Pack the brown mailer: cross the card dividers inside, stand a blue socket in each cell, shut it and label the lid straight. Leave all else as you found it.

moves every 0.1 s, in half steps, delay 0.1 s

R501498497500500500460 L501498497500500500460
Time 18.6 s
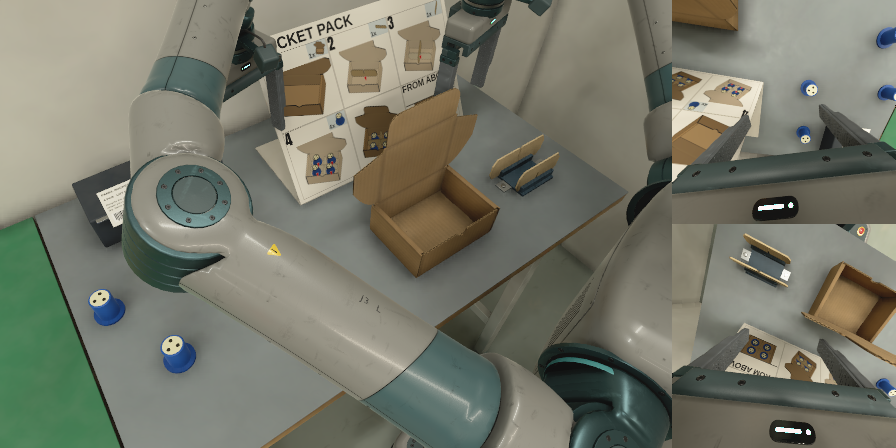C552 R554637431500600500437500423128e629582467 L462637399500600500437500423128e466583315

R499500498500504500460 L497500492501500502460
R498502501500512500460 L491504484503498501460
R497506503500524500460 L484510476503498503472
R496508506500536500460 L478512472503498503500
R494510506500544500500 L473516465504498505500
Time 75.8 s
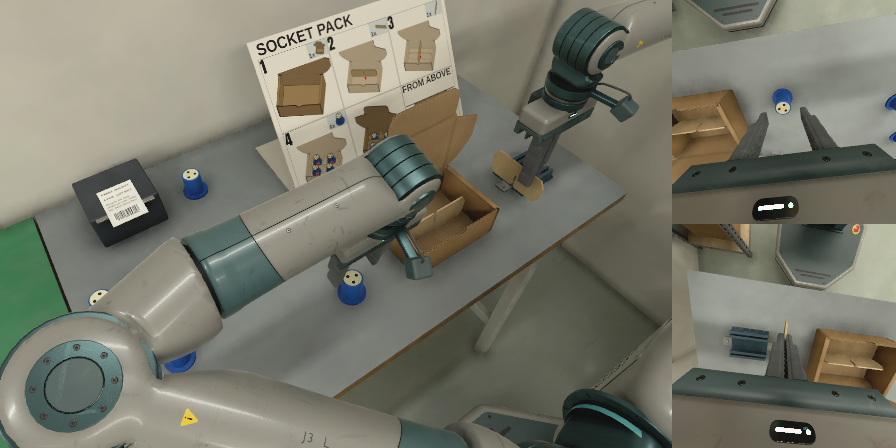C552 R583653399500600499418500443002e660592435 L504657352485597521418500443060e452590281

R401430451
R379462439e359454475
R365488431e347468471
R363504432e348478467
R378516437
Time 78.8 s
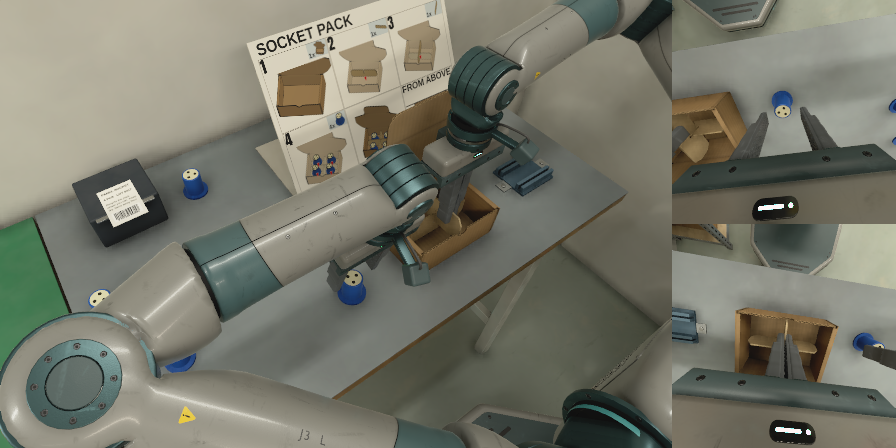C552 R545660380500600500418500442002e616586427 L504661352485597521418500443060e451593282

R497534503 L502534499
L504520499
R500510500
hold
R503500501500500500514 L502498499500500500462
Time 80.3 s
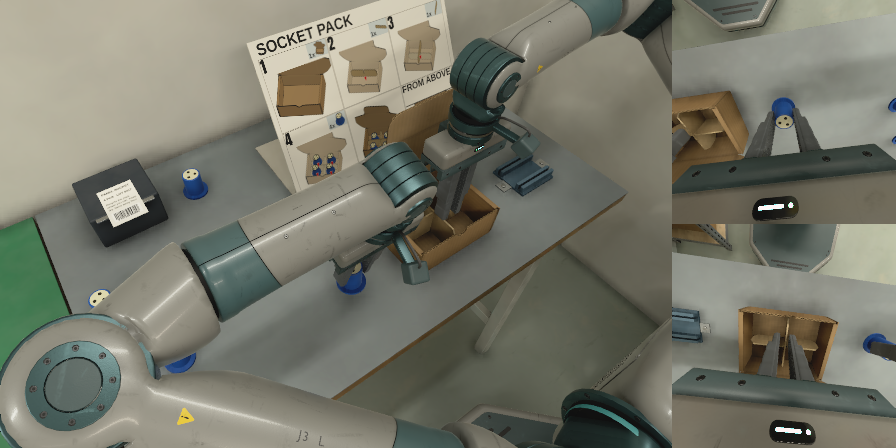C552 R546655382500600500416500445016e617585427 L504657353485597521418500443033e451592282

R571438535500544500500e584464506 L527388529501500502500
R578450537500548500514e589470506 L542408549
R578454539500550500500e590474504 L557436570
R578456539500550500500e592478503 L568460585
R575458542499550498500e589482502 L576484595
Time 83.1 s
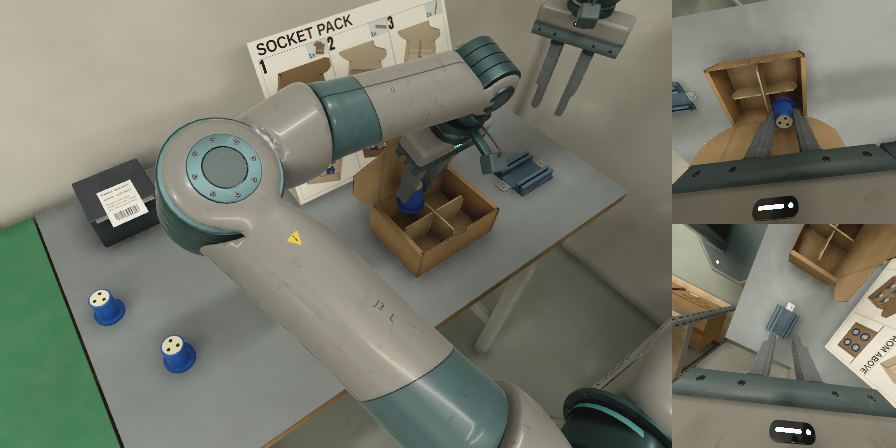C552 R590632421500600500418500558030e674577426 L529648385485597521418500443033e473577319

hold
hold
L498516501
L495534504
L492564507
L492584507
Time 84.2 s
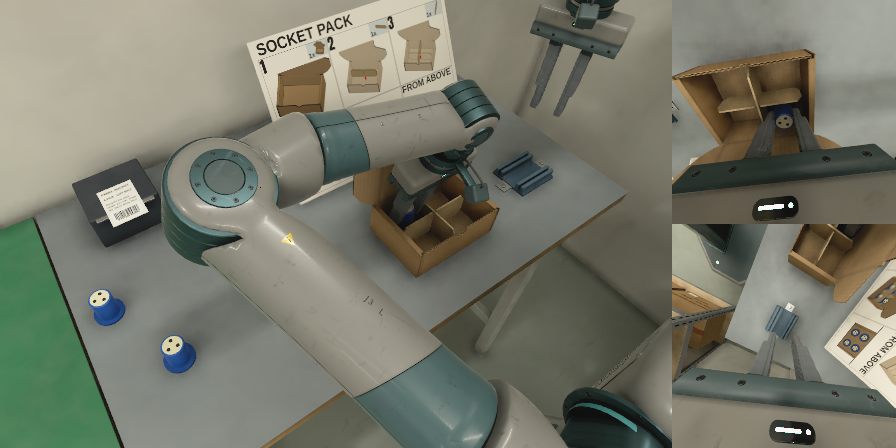C552 R590632421500600500418500558030e674577426 L528665387485597521418500443033e470587324

hold
hold
L501496497
L501476496
L501450491e503470484
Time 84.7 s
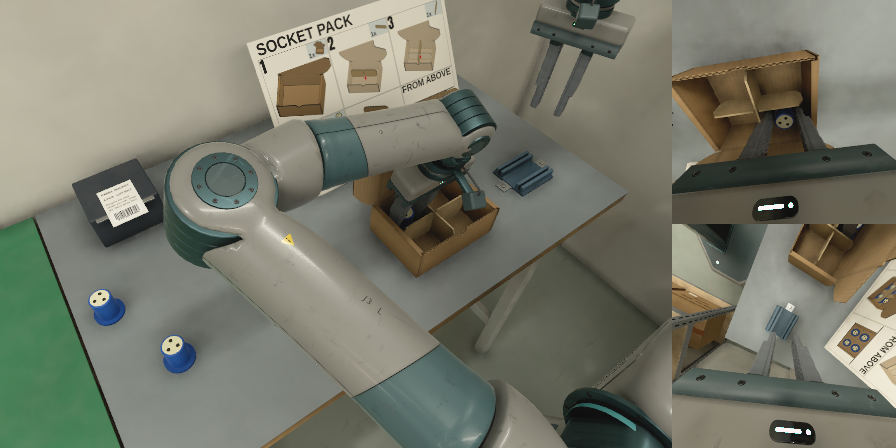C552 R590632421500600500418500558030e674577426 L528667387485597521418499443043e470589324

L492420484e501454466
L481404468
L452420444
L424448424500498500500
L402478408
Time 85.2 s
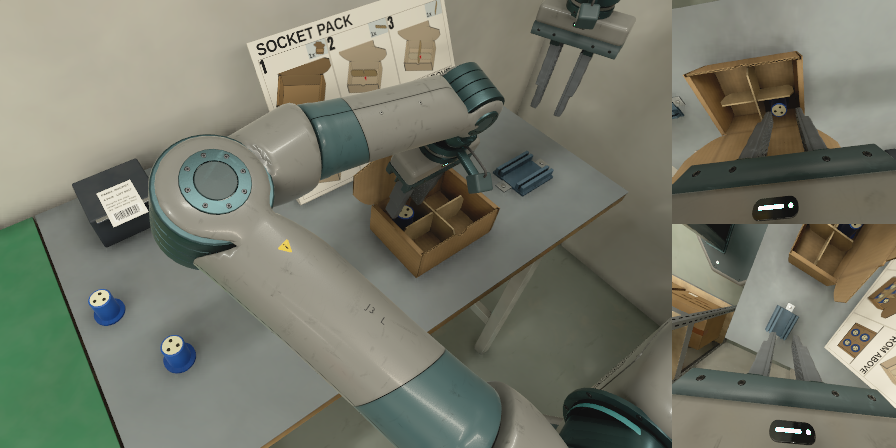C552 R590632421500600500418500558030e674577426 L526654383485596521418500443043e469581317

L391492406500498500517
L383496415500498500500e434534364
L373498430e444540369
L367498460498496501500e452542387
L361498489e464546417
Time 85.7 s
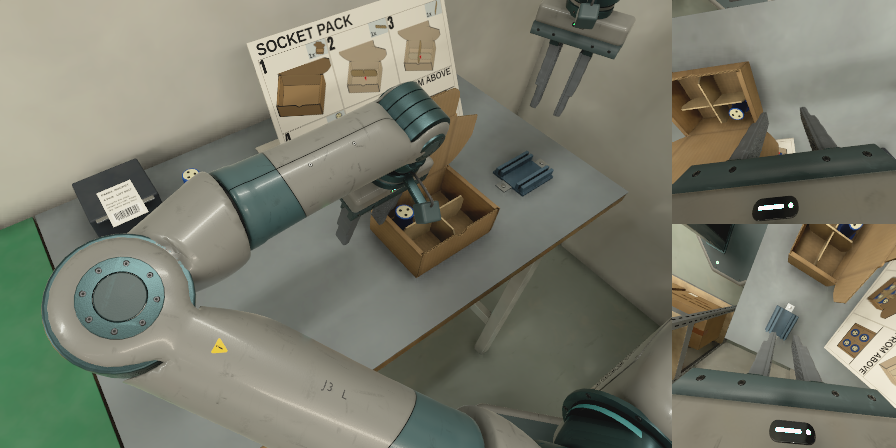C552 R590632420500600500418500558030e674577426 L505652367485596522419500442060e456586292

L365498524e477538455
L369500550e487530485
L375498569501498502500
L379498580
L381498586501496502500
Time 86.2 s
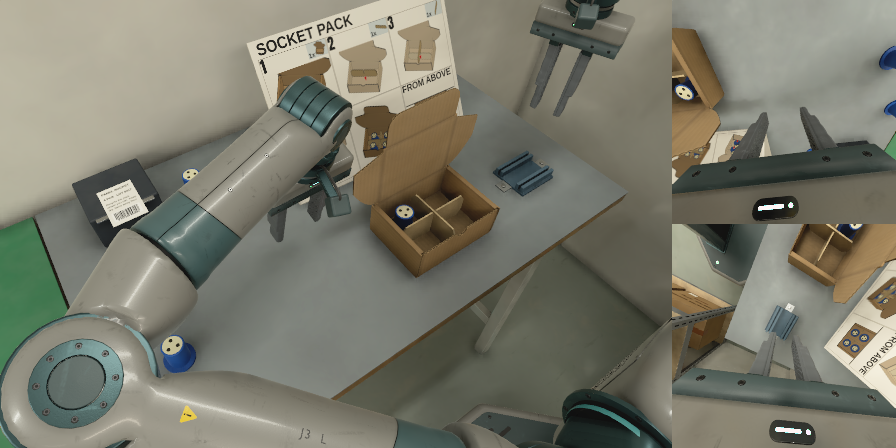C552 R590632420500600500418500558030e674577426 L479652371485597520420500441060e451593282

L382498590
L382498590e511510564
L385496591e515508569
L384496589503498503500e517508577
L385496591e522512583
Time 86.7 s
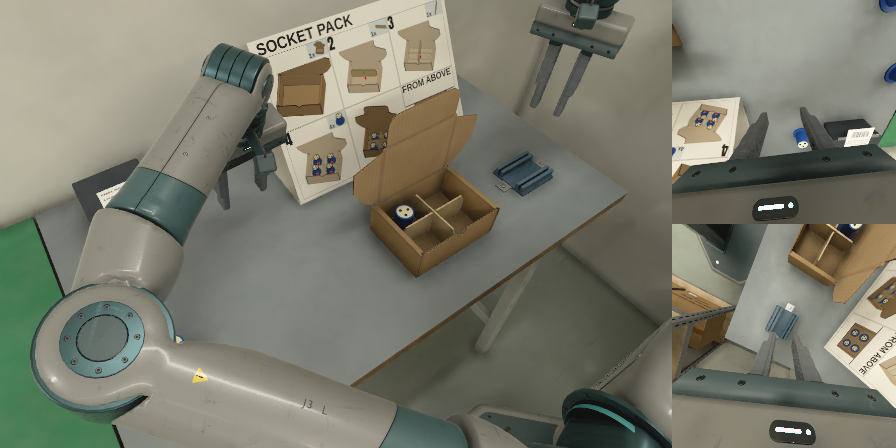C552 R589632420500600500418500558030e674577426 L456652388485597519420500439060e452596291

L385496591e527514594
L390500587503498503500e532516603
L407510575
L429524558501498504500
L457528535
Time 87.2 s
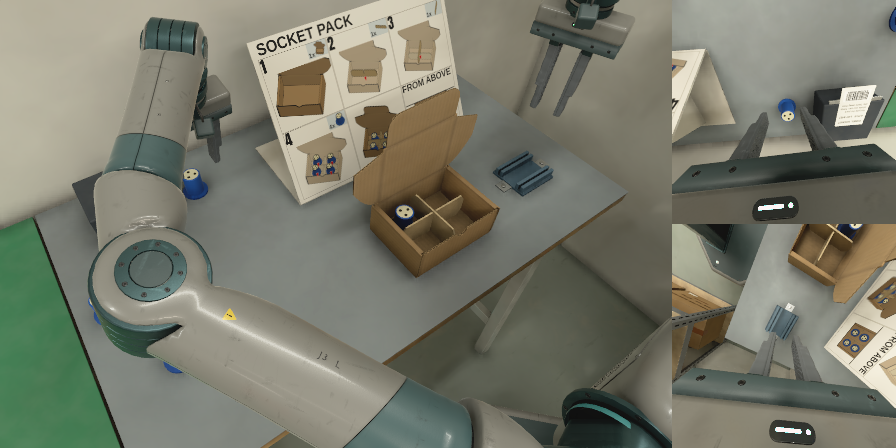C552 R590632420500600500418500558030e674577426 L434652405485597520421500439060e457598308

L479528520
hold
hold
L502502499
L502500499
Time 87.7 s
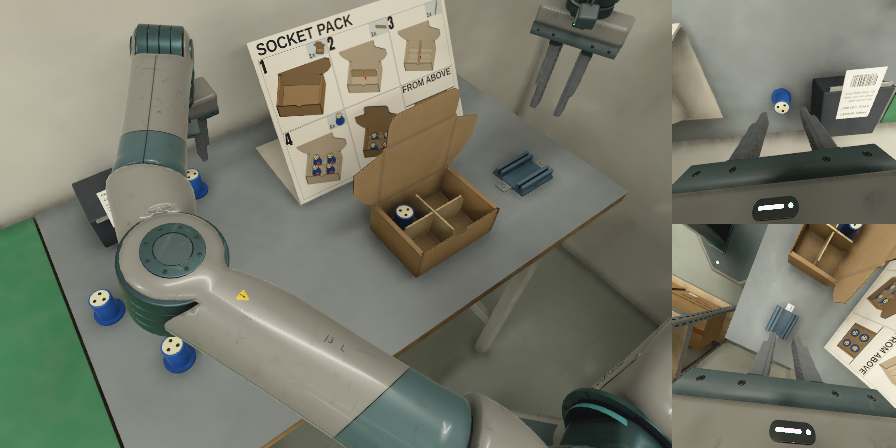C552 R590632420500600500418500558030e674577426 L428657409484597520421499438060e458602313

hold
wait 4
L504498499
hold
hold
hold
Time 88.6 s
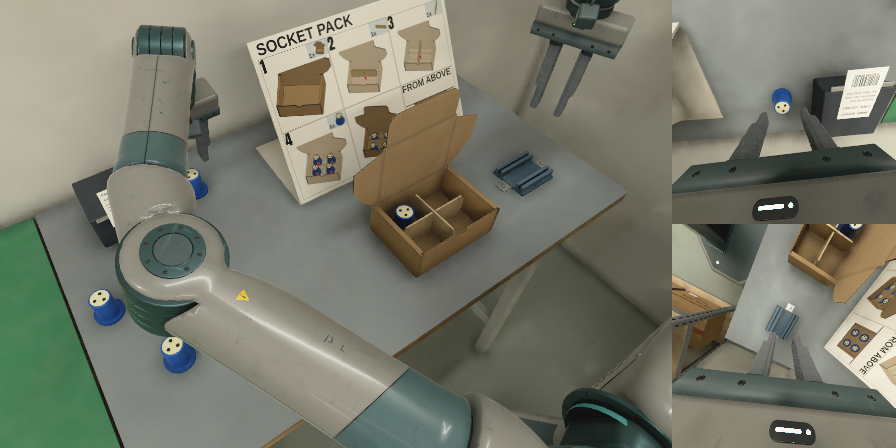C552 R590632420500600500418500558030e674577426 L428657410483597520421499438060e458602313

hold
L501514497
L502532499
L502550499
L502556499
L502548499
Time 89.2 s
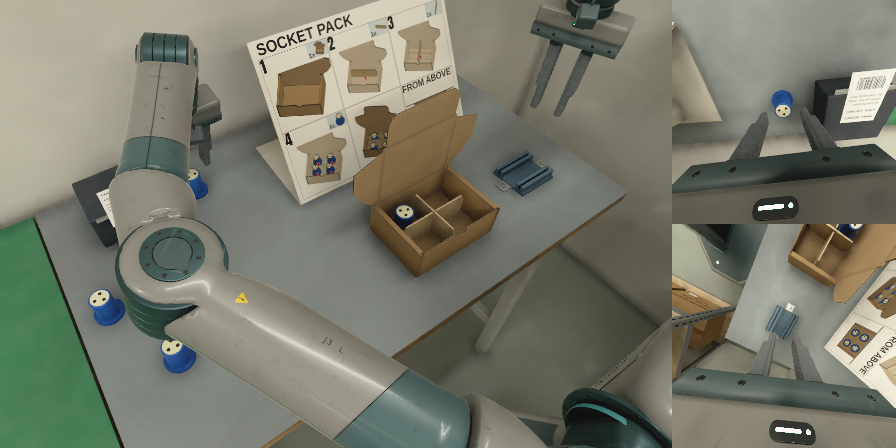C552 R590632420500600500418500558030e674577426 L429661410483597520421499438060e458604313

L501534497
L502518499
hold
hold
L501500497500500500462
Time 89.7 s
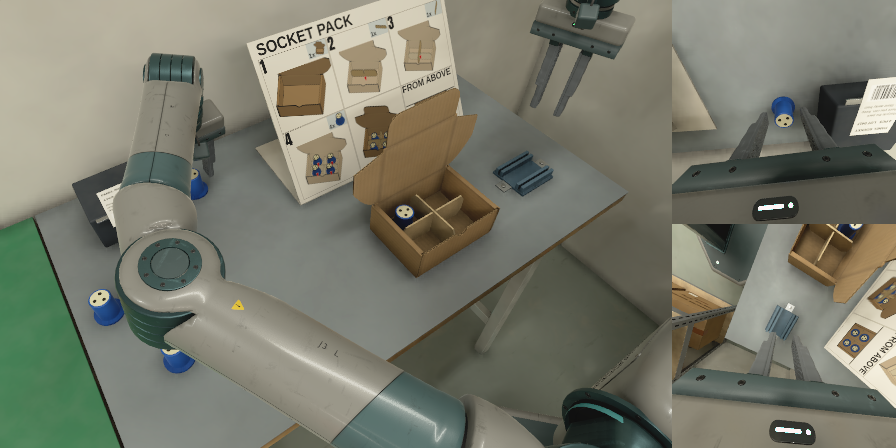C552 R590632420500600500418500558030e674577426 L429668410483597520421499438060e457608313

hold
hold
hold
L501494497e504496507
L501474497e508484510
L501446497e512472511
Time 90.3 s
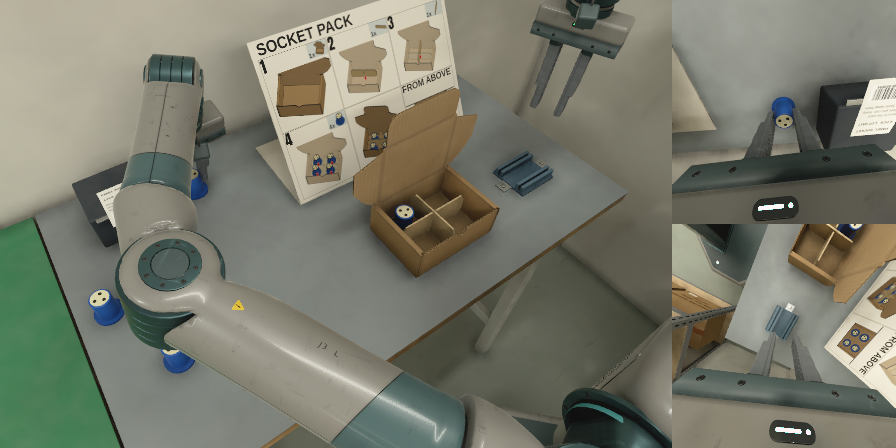C552 R590632420500600500418500558030e674577426 L429668410483597520421499438033e457608313

L502408499e518458517
L505380496e523446518
L521368489e522438508
L542372475e515438487
R501498497 L573404454e498448456
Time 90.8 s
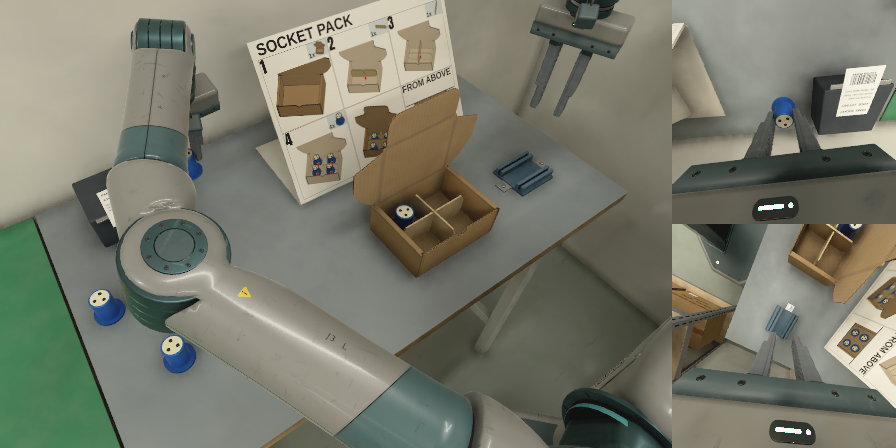C552 R590632420500600500418500558030e674577426 L429652410484597520421500438033e459599314

L599440437e485462435
L618470425499502498500e477476425
L627486420e478482427
L631492418e482486434
L633494418e487484443
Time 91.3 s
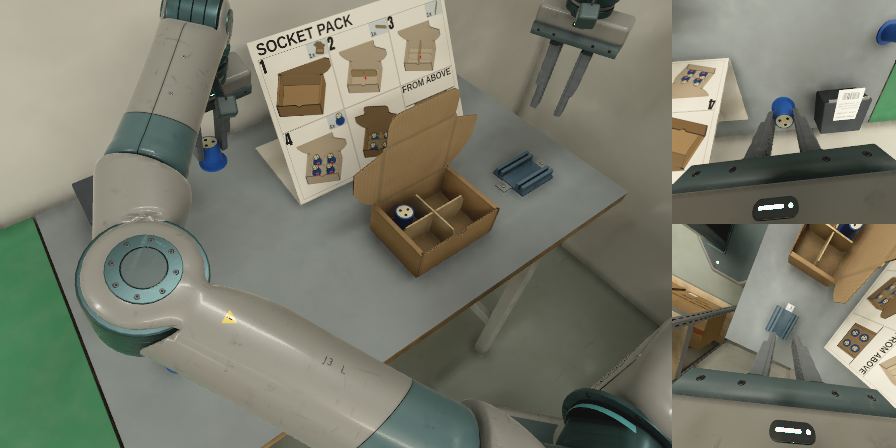C552 R590632420500600500418500558030e674577426 L447639399483596521421499438033e457591301

L633494418e492484452
L633494418499502498500e495484460
L633494418e499480466
L633494420499504498500e502478474
L633496420e506474481
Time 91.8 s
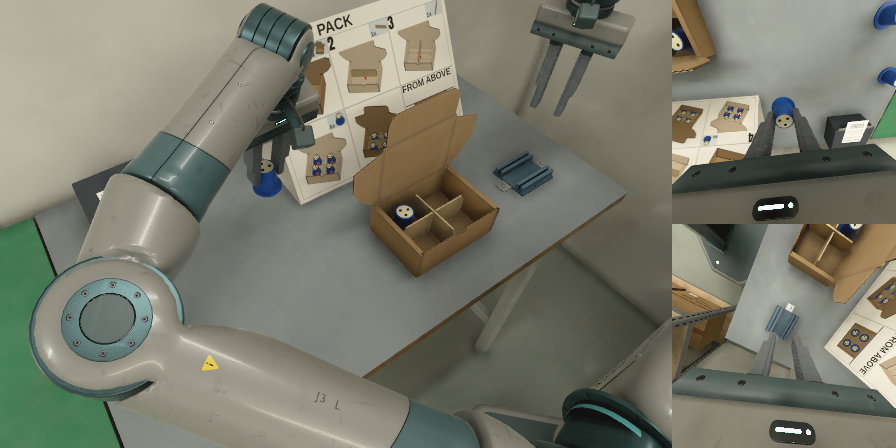C552 R590632420500600500418500558030e674577426 L472638384483596521421499439033e455587290

L633496420e511472490
L637496423497502497500e515468499
L638496428e522462514
L643502448e532458540
L645508473497502499500e543454566
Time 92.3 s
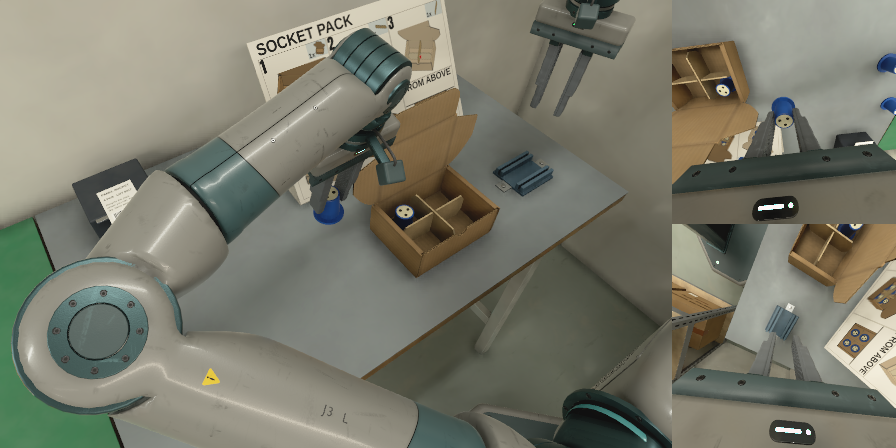C552 R590632420500600500418500558030e673577426 L495637370483596522420500440033e457581288

L643516511e554458598
L637522545499502498500e565466620
L625528576499502498500e570478633
L612530595e575492635
L599532608501504497500e578502632
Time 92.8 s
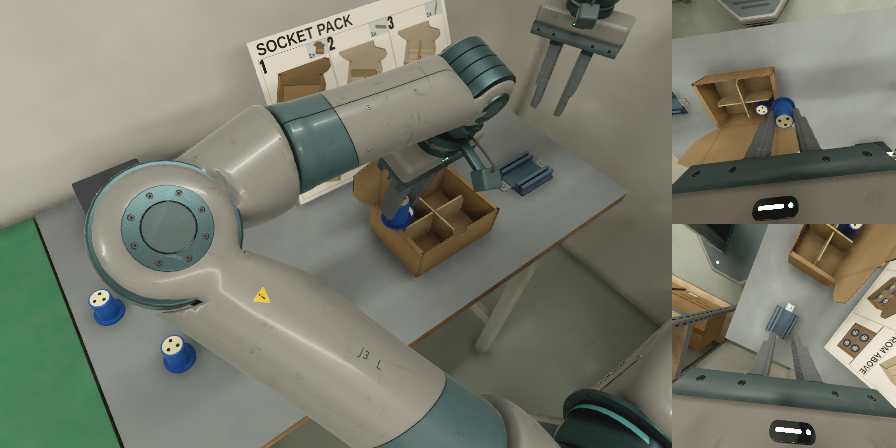C552 R590632420500600500418500558030e673577426 L521640370484597521419499441033e468572305

L594532610
L582530601
L569524587
L551518563
L533510542
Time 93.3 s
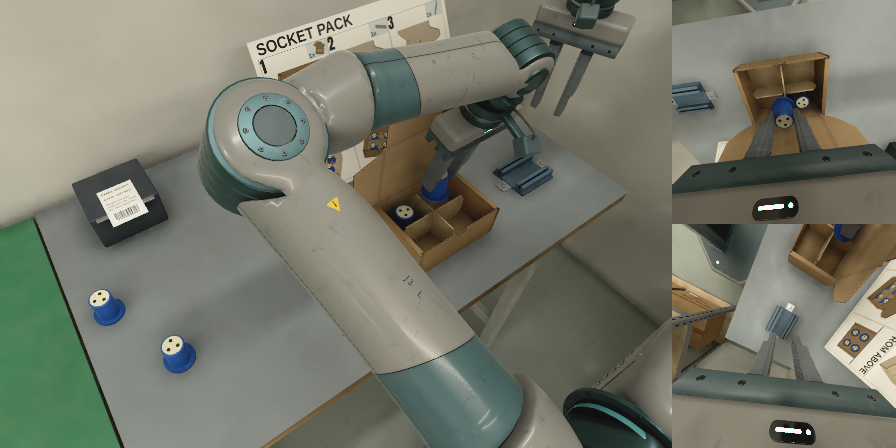C552 R590632421500600500418500558030e673577426 L541647391485597520418499442033e483573328

L518506521
hold
hold
hold
hold
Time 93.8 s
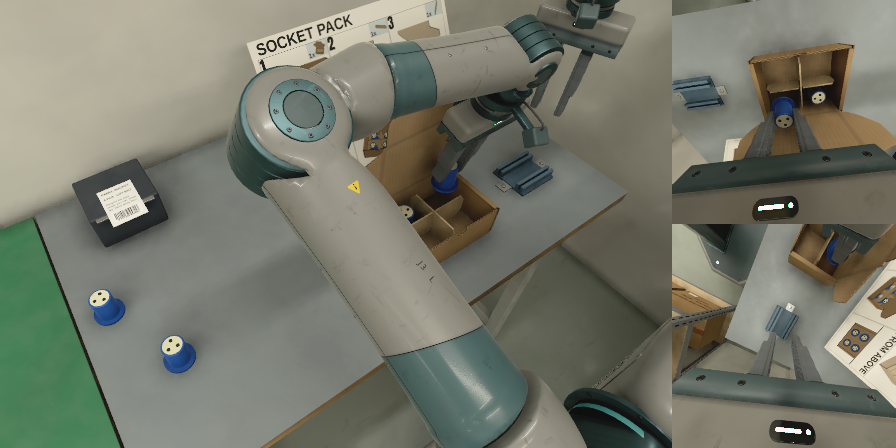C552 R590632420500600500418500558030e673577426 L545648397485597521418500442033e487574334

hold
hold
L499498496
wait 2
L496514499
L494534502
L492564503
L492584503
L494586502
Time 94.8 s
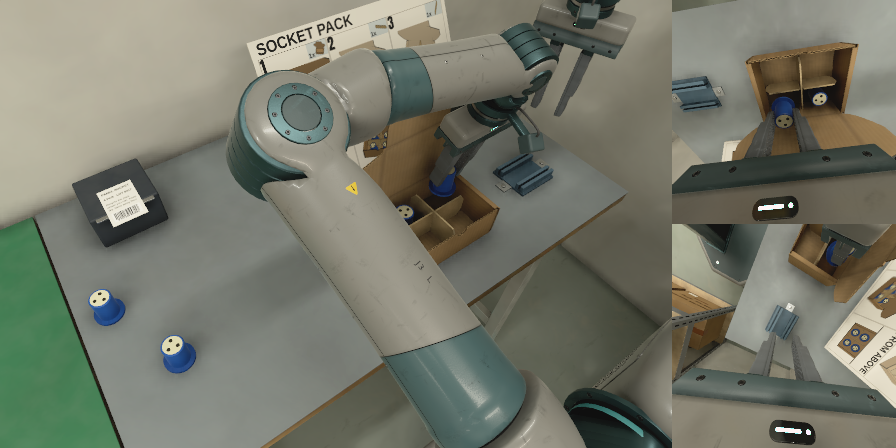C552 R590632420500600500418500558030e673577426 L545652398485597521418500442033e486577335

L496572501e494538519
L499552498
L499534498500500500510
L499520496
L499504496
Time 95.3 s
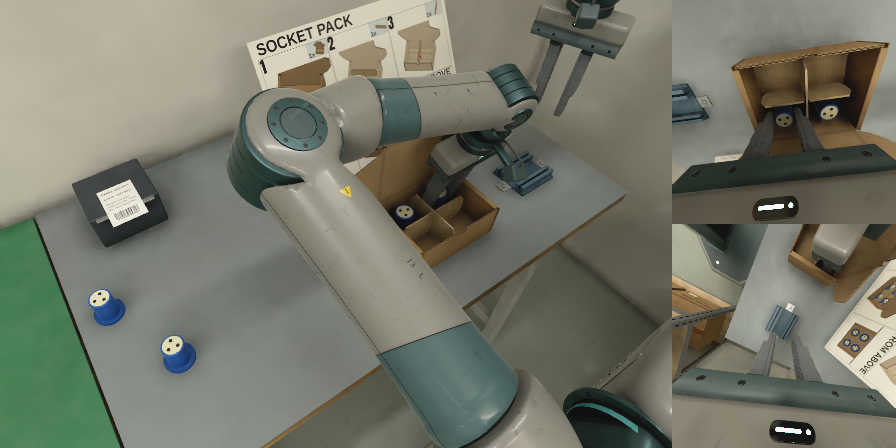C552 R590632421500600500418500558030e674577426 L544666398485597521418500442043e485584338

L501478496
L499450492
L491418480
L475404464500498500500
L444422439500496500500
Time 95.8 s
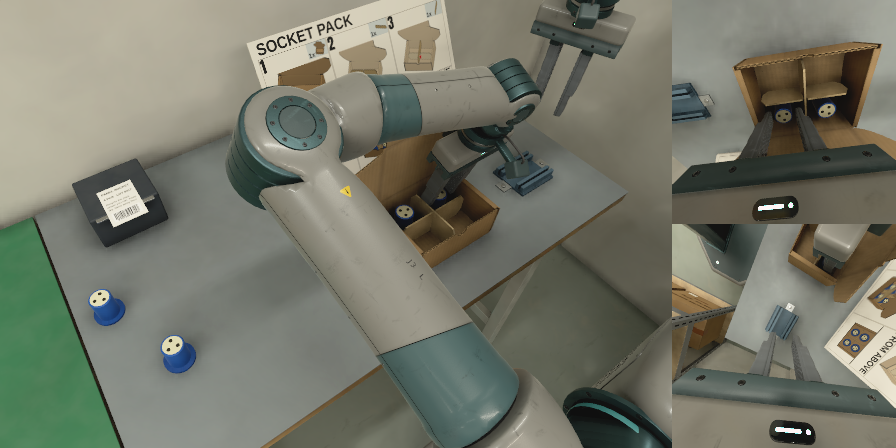C552 R590632421500600500418500558030e674577426 L544662397485597521418500442043e485581337

L416452418500492500500e432478405
L396480404500490500500e417494391
L388492398500490500517e413504379
L385496397500490500500
L382498398498490501500
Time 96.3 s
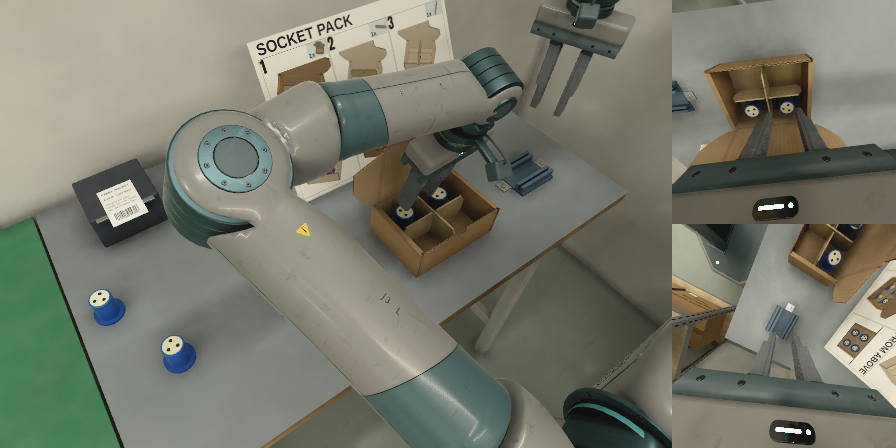C552 R590632420500600500418500558030e673577426 L531652385484597521421500439044e472577318

L380498401498490501500
L377498402498490501500
L375498405498488501500e439538356
L375498409498488501500
L373498412499490503500
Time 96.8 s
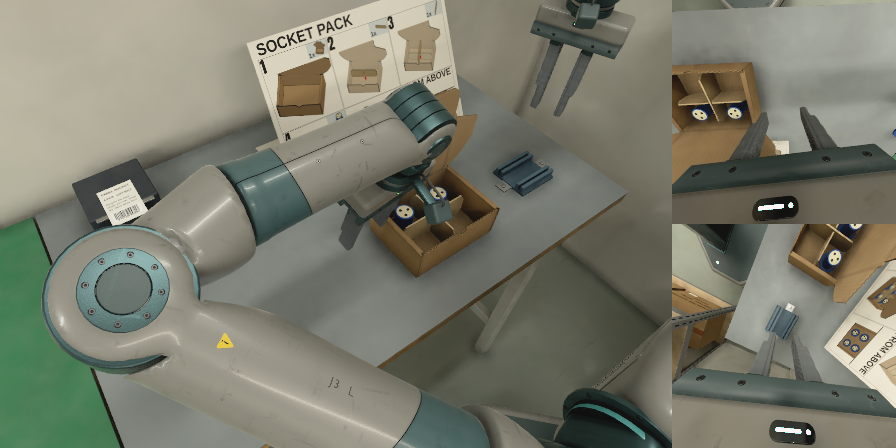C552 R590632420500600500418500558030e674577426 L506652365483597520425501434060e457583291

L372498414499490503500
L371500417501490502500
L369500417500488500500e480558365
L369498417500488500500e489558371
L369498417498488501500e496554379
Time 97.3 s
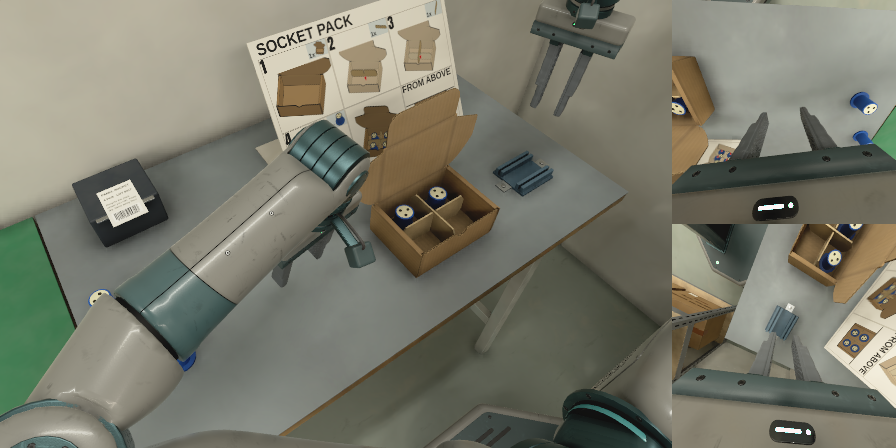C552 R590632420500600500418500558030e674577426 L481652348482597519430501429060e450593263

L369498417499490503500e501556390
L370498419499490503500e506554399
L370498419499490503500e509554406
L374500420499490503500e511550420
L391510431499490503500e511544431
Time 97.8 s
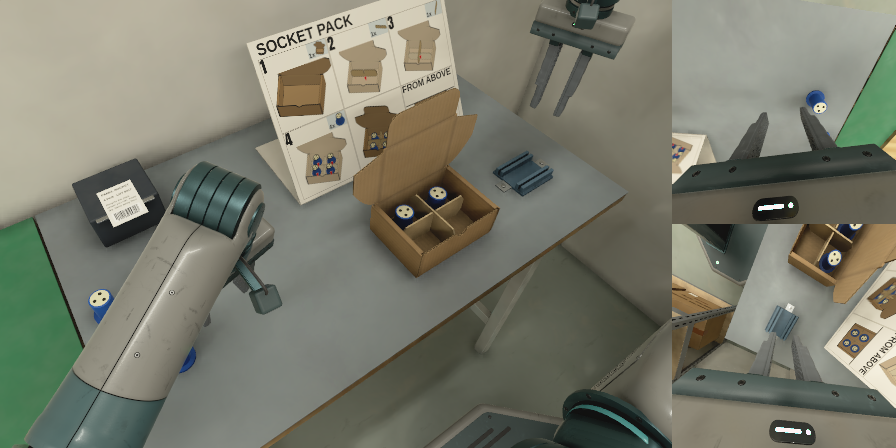C552 R589632420500600500418500558030e674577426 L455652333481597517435501424060e450604240

L414522444
L446530465
L471528482
L490518495501498502500
hold
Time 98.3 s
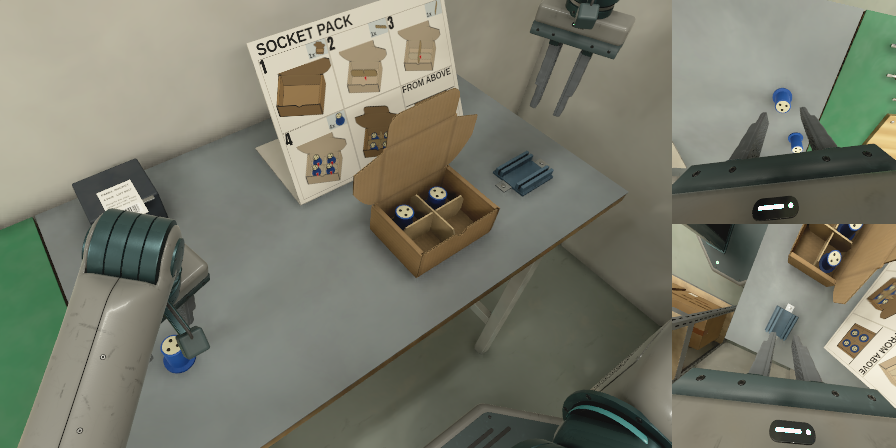C552 R589632420500600500418500558030e673577426 L438656323480597516438500422060e452612230

L502502499
hold
hold
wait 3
L504496501
L505496503
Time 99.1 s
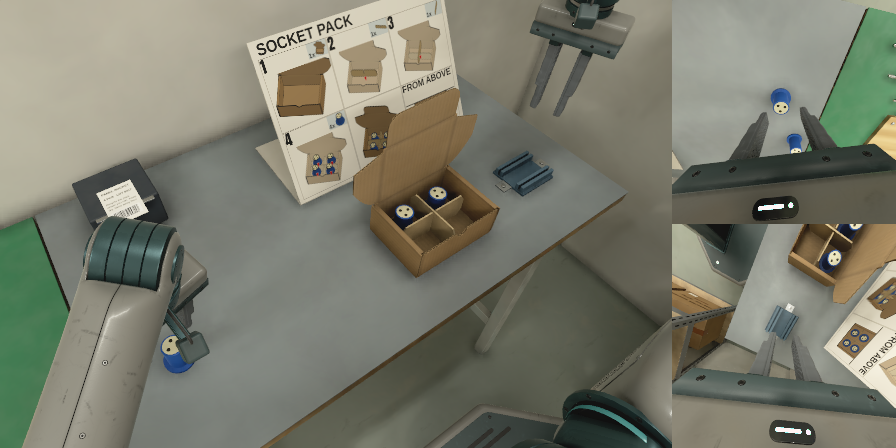C552 R589632420500600500418500558030e673577426 L438657323479596516439500421060e452612229

hold
hold
hold
hold
L504516499
L504534501
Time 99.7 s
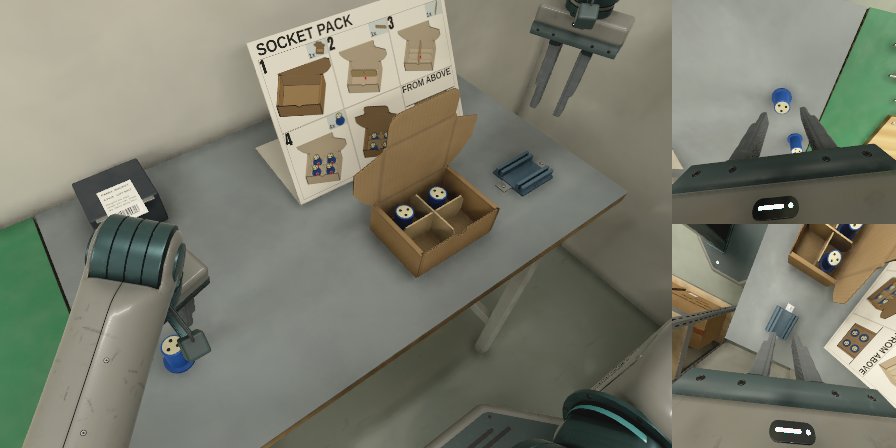C552 R589632420500600500418500558030e673577426 L438657323479596516439500421060e452612230

L504550501
L503554501
L503546501
L503536501
hold
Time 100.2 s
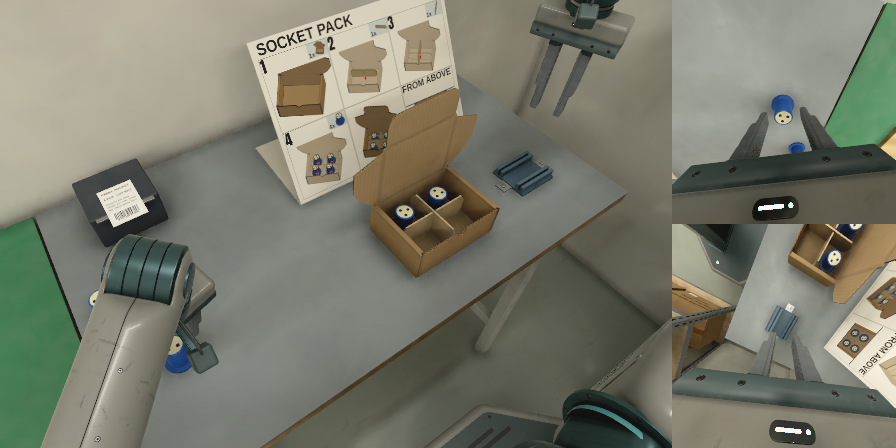C552 R589632420500600500418500558030e673577426 L438666324479597516439500421060e451615229

hold
hold
L502498499500500500462
hold
hold
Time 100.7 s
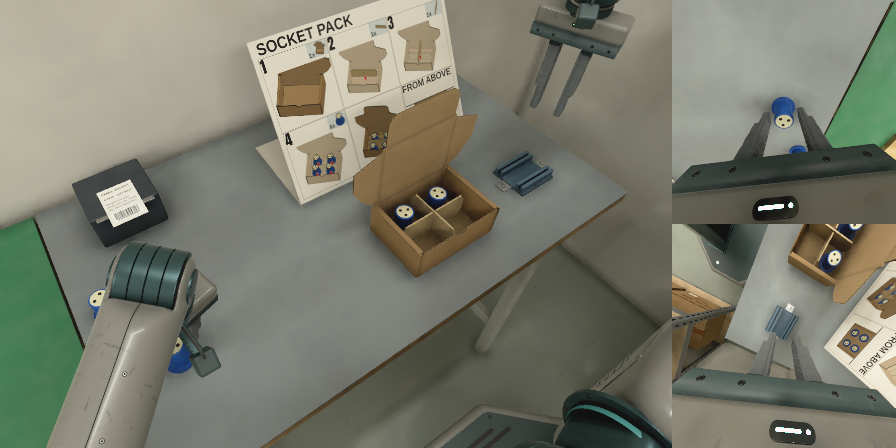C552 R589632420500600500418500558030e673577426 L439668324479597516439500421036e451616229

hold
L502494499
L502474499
L502448499
L502410499
L506382500e499456522
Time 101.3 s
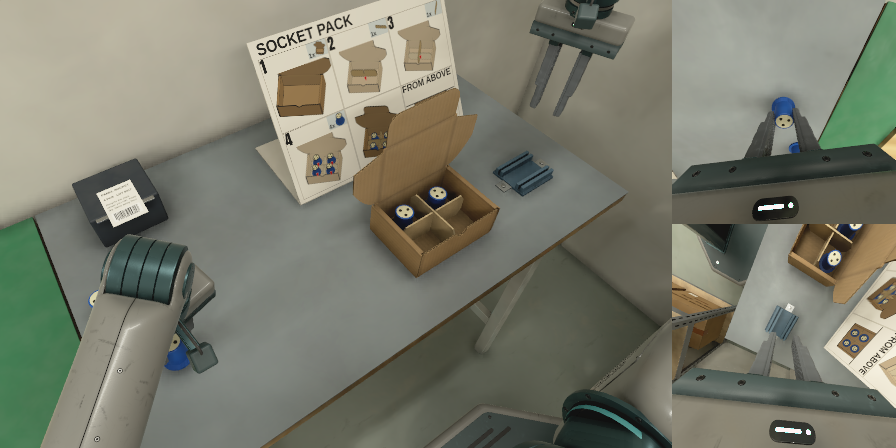C552 R589632420500600500418500558030e673577426 L438664324479597516439500421033e451615229

L522366508500502500500e499442534
L540368520
L573396537498506501500
L602428552498508501500
L623458564498510501500
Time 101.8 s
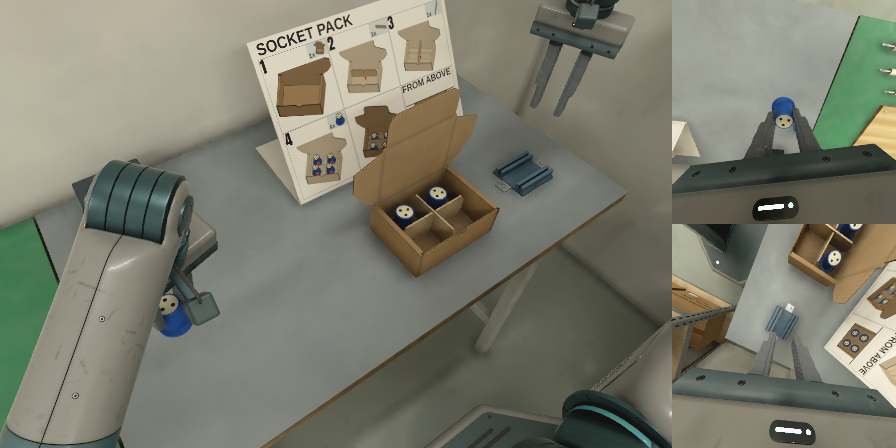C552 R589632420500600500418500558030e673577426 L445641327480597517437500422033e451605235

L630474568500510500500e498436583
L635484571502510499500e502436588
L637490570501510497500e506434595
L637494570501510497500e510438604
L638496572499510498500e514436611
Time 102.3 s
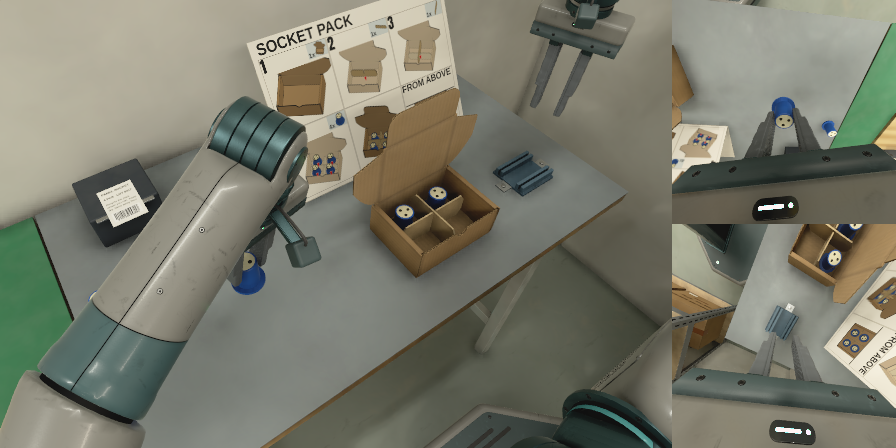C552 R589632420500600500418500558030e673577426 L470637340480596517433499426033e451593251

L638498572499510498500e520438618
L638500572501510497500e528438621
L637500570501510497500
L635500571501512497500
L635500571502512499500
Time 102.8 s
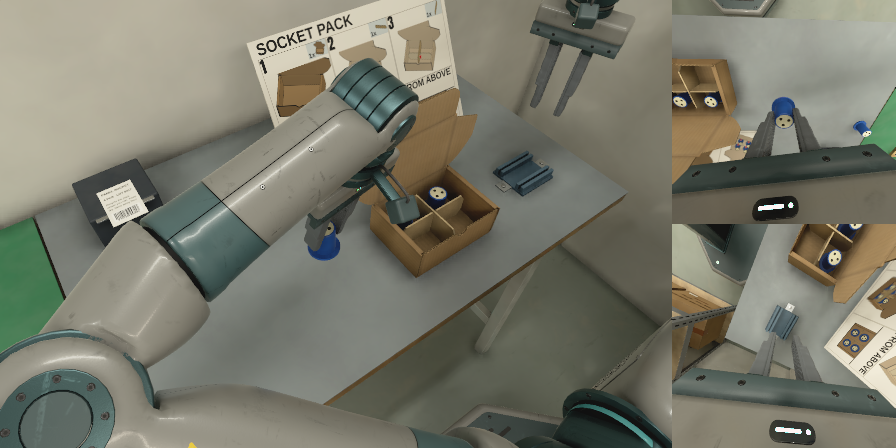C552 R590632420500600500418500558030e673577426 L496637355481597518428499431033e455580273

L638500572502512499500e559450632
L638502572502510499500e567452632
L635506571499510498500e575458629
L635514569499510498500
L632524568499510498500
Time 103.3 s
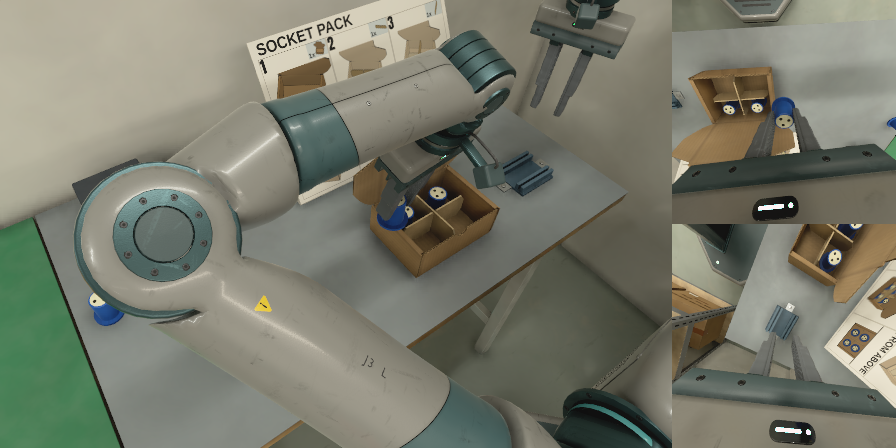C552 R590632420500600500418500558030e673577426 L522637369483597519423499436033e467570299

L630534568502510499500
L625542566502510499500
L612542558502508499500
L594540547502508499500
L568530534e549506559
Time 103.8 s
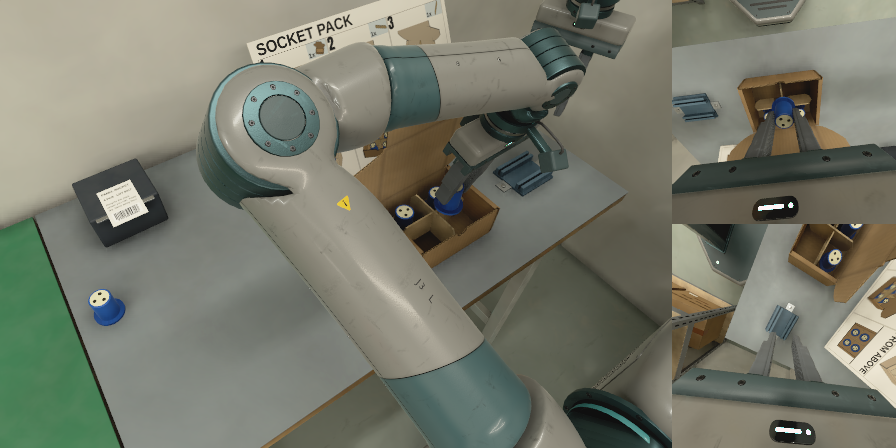C552 R590632421500600500418500558030e673577426 L546644382484597520420499441033e483567323

L545520521
L525510511501502497500
hold
hold
hold
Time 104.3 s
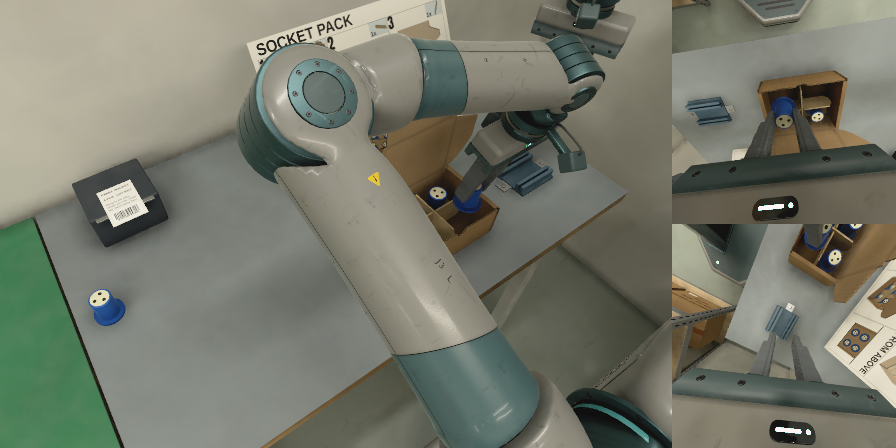C552 R590632420500600500418500558030e673577426 L554648386485597521418500442033e491567331

hold
hold
L499498496
L496498495
hold
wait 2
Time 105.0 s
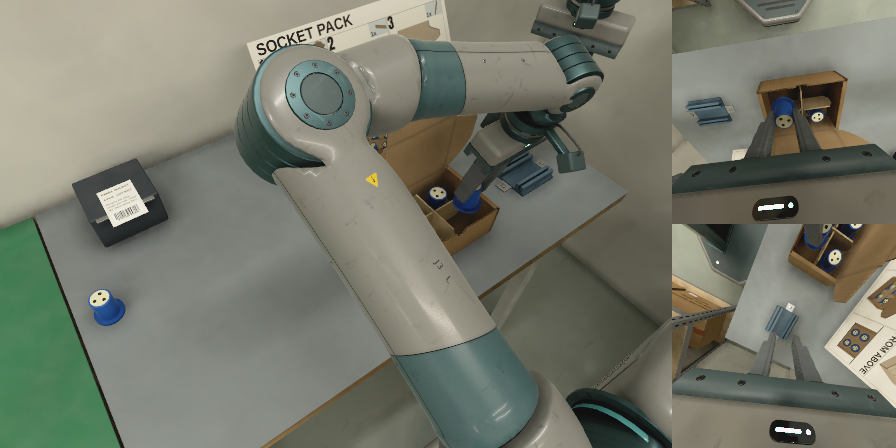C552 R590632421500600500418500558030e673577426 L553648385485597521418500443033e490568331

hold
L499516496
L499536496
L499566496
L499584496
L501586496
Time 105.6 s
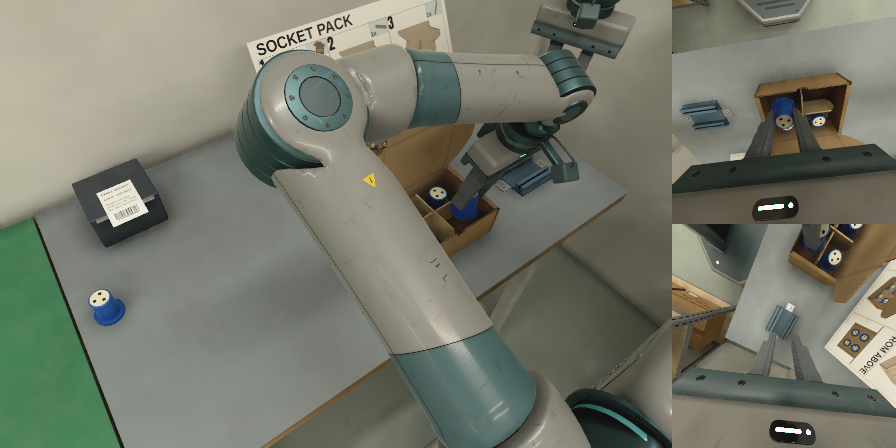C552 R590632420500600500418500558030e673577426 L553654385485597521418500442033e490570332

L501574496
L501552496
L499534498502500499511
L499518498
hold
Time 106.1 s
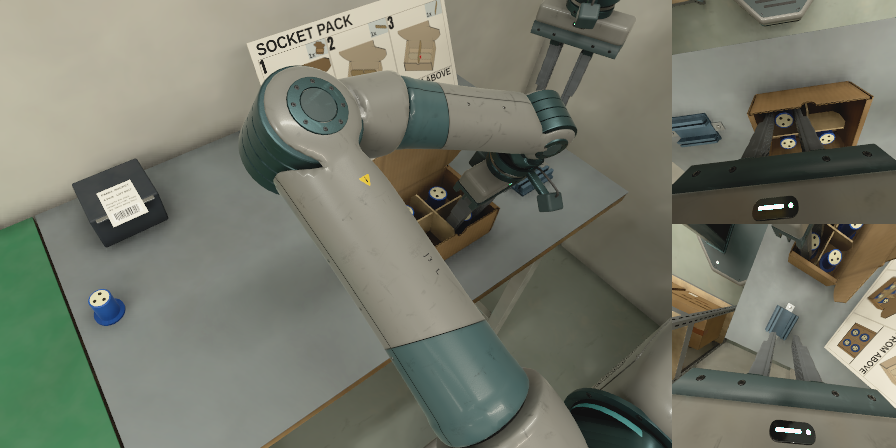C552 R590632421500600500418500558030e673577426 L553667385485597521418500443044e489577337

L499502496500500500500
L499496496
L499474496
L499446496e502468480
L494408494
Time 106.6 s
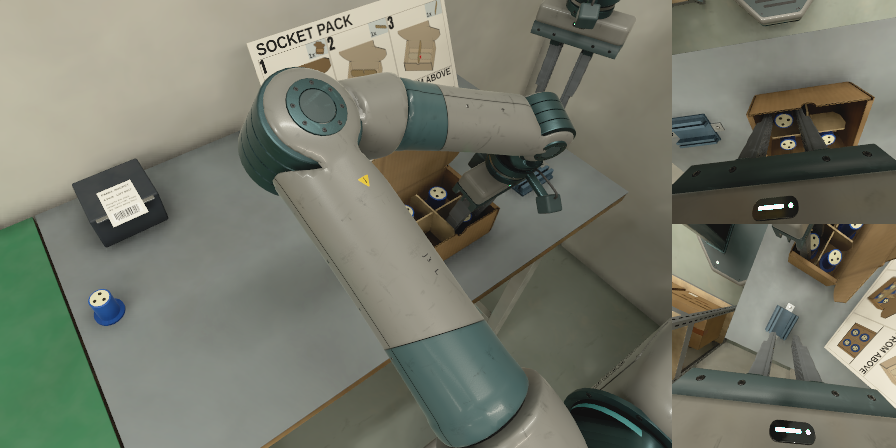C552 R590632421500600500418500558030e673577426 L553667385485597521418500443044e489577338

L481386487
L446400472500496500500
L410430452500494500500
L380464437500492500500
L365482429500492500517e401518379
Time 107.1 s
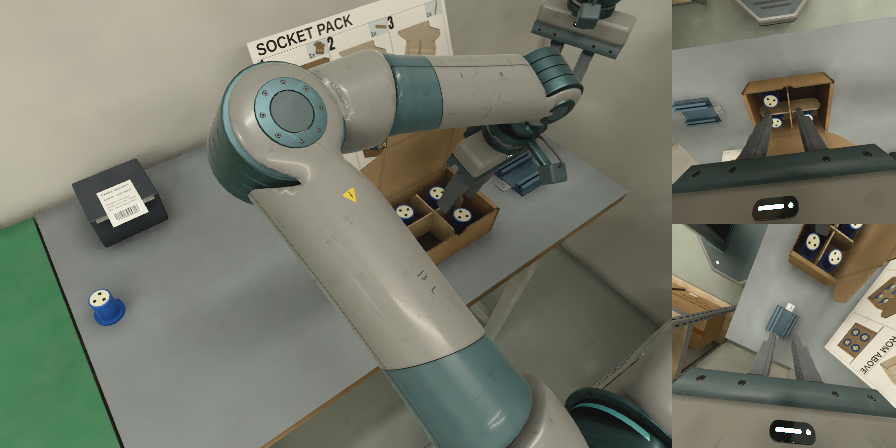C552 R590632421500600500418500558030e673577426 L545649381485597521419500441044e484569327

L360492427500492500500e403526372
L360494427499492503500
L360494427499492503500
L358496427499492503500
L355496432500490500500
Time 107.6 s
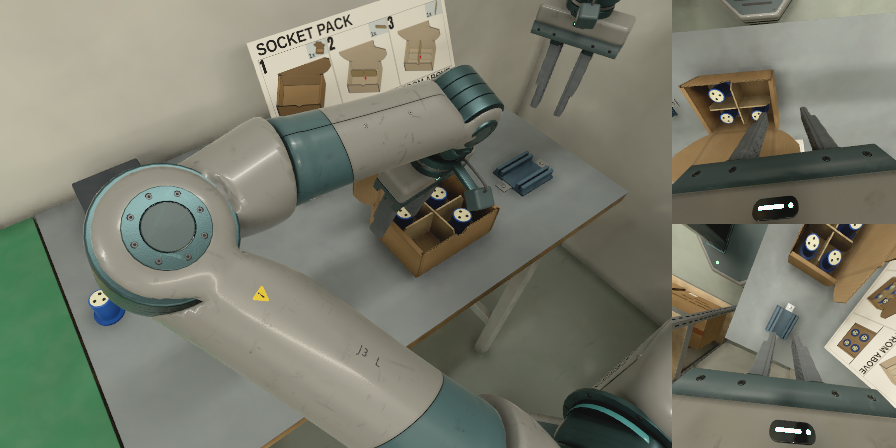C552 R590632420500600500418500558030e674577426 L518647368484597520422500437061e466574302

L355498437500490500500e440556366
L353500444500490500500e451558373
L350502449499492503500e461556382
L348504456499492503500e467560395
L346504463499490503500e475554405
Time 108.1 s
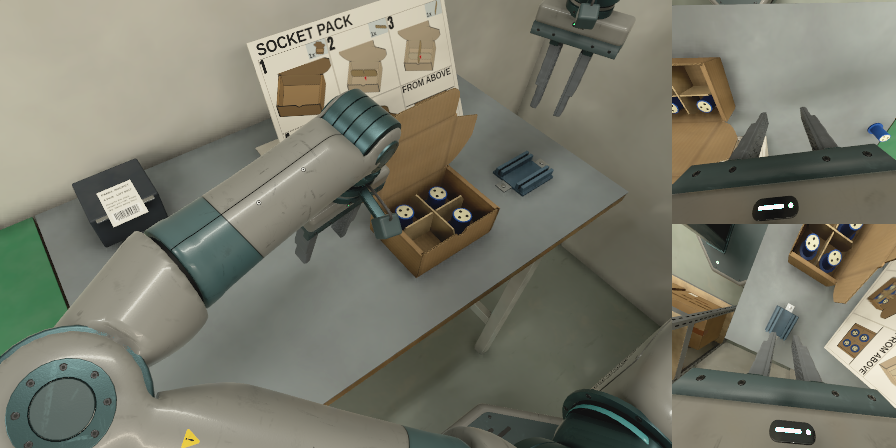C552 R590632420500600500418500558030e674577426 L489647357483597520426501433061e453585275

L346506467499490503500
L344506470501490502500
L345506472501492502500
L346506474501492502500
L346506474501492502500e495532460
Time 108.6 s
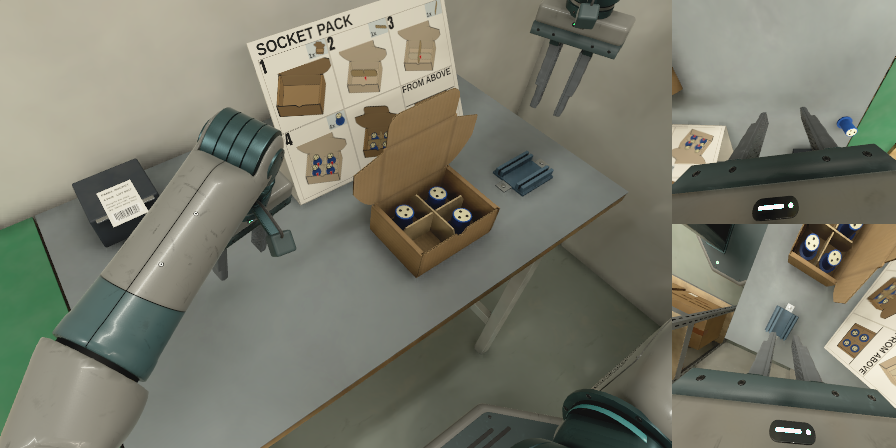C552 R590632420500600500418500558030e674577426 L459649351482597518430501429061e449595258

L346506474499490503500
L344506474499490503500
L344506474499490503500
L344506474501490502500
L348508475501492504500e497512503
